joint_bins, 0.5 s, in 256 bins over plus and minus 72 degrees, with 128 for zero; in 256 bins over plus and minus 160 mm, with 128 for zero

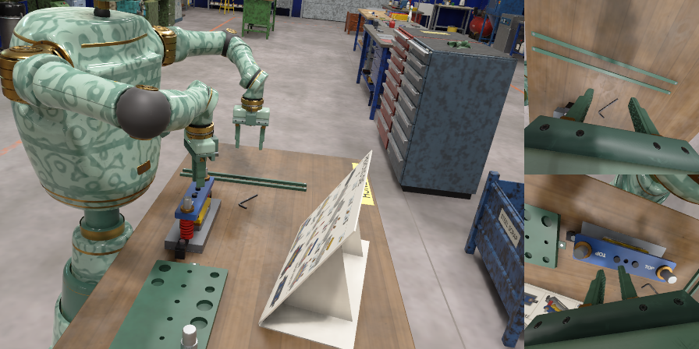R joints 93 16 -101 119 113 -95 88, 316 -13 157, 0 2 -100, -70 72 1, 23. L joints 90 78 -102 132 107 -94 13, 323 322 142, 1 -2 -100, 94 33 1, 63. Torso joints 421. Base. Camera 786 -957 663, -28 87 -42, 94 34 9

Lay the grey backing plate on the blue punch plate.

128 162 129 130 131 125 95 54 116 168 121 138 108 146 108 138 128 128 128 128
